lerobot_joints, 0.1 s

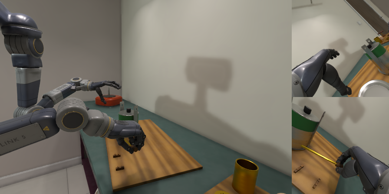R joints 32 -1 -44 106 9 -48 -8, 499 -76 102, 33 15 -93, 89 28 36, 9, tips 14 34 124, 23 57 126, 6 58 125, -10 43 56, -22 42 51. L joints 81 2 -24 108 82 -82 -75, 429 336 213, 70 -23 -68, -60 33 -73, 96, tips 15 18 119, 21 -112 120, 4 -113 122, -13 -113 118, -28 -110 98. Torso joints 614. Base. Camera 427 -509 360, 24 95 -18, 97 -24 2
{"right_j1.pos": 31.8, "right_j2.pos": -0.9, "right_j3.pos": -43.9, "right_j4.pos": 106.3, "right_j5.pos": 8.5, "right_j6.pos": -48.3, "right_j7.pos": -7.6, "right_grip.pos": 9, "right_thumb_x.pos": 14.3, "right_thumb_y.pos": 34.3, "right_thumb_z.pos": 124.4, "right_index_x.pos": 23.2, "right_index_y.pos": 57.3, "right_index_z.pos": 126.4, "right_middle_x.pos": 6.4, "right_middle_y.pos": 58.3, "right_middle_z.pos": 124.9, "right_ring_x.pos": -10.0, "right_ring_y.pos": 43.1, "right_ring_z.pos": 55.8, "right_little_x.pos": -21.8, "right_little_y.pos": 41.6, "right_little_z.pos": 51.1, "left_j1.pos": 80.9, "left_j2.pos": 1.7, "left_j3.pos": -23.6, "left_j4.pos": 107.6, "left_j5.pos": 82.0, "left_j6.pos": -82.3, "left_j7.pos": -75.1, "left_grip.pos": 100, "left_thumb_x.pos": 15.2, "left_thumb_y.pos": 18.4, "left_thumb_z.pos": 119.2, "left_index_x.pos": 21.5, "left_index_y.pos": -111.8, "left_index_z.pos": 120.3, "left_middle_x.pos": 3.8, "left_middle_y.pos": -112.7, "left_middle_z.pos": 121.9, "left_ring_x.pos": -12.8, "left_ring_y.pos": -113.1, "left_ring_z.pos": 118.3, "left_little_x.pos": -27.7, "left_little_y.pos": -110.5, "left_little_z.pos": 97.6, "t1.pos": 614.2, "forward.pos": 0.0, "left.pos": 0.0, "turn_left.pos": 0.0}

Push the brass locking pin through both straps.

{"right_j1.pos": 31.9, "right_j2.pos": 2.2, "right_j3.pos": -43.2, "right_j4.pos": 103.3, "right_j5.pos": 18.0, "right_j6.pos": -40.9, "right_j7.pos": -14.8, "right_grip.pos": 0, "right_thumb_x.pos": 18.1, "right_thumb_y.pos": 59.5, "right_thumb_z.pos": 114.3, "right_index_x.pos": 20.7, "right_index_y.pos": 42.1, "right_index_z.pos": 120.3, "right_middle_x.pos": 5.6, "right_middle_y.pos": 47.6, "right_middle_z.pos": 120.0, "right_ring_x.pos": -10.3, "right_ring_y.pos": 42.7, "right_ring_z.pos": 55.9, "right_little_x.pos": -21.2, "right_little_y.pos": 40.9, "right_little_z.pos": 51.8, "left_j1.pos": 80.9, "left_j2.pos": 1.7, "left_j3.pos": -23.6, "left_j4.pos": 107.6, "left_j5.pos": 82.0, "left_j6.pos": -82.3, "left_j7.pos": -75.1, "left_grip.pos": 100, "left_thumb_x.pos": 15.2, "left_thumb_y.pos": 18.4, "left_thumb_z.pos": 119.1, "left_index_x.pos": 21.5, "left_index_y.pos": -111.8, "left_index_z.pos": 120.3, "left_middle_x.pos": 3.8, "left_middle_y.pos": -112.7, "left_middle_z.pos": 121.8, "left_ring_x.pos": -12.7, "left_ring_y.pos": -112.7, "left_ring_z.pos": 118.1, "left_little_x.pos": -27.7, "left_little_y.pos": -110.5, "left_little_z.pos": 97.5, "t1.pos": 614.2, "forward.pos": -0.1, "left.pos": -0.3, "turn_left.pos": 0.0}
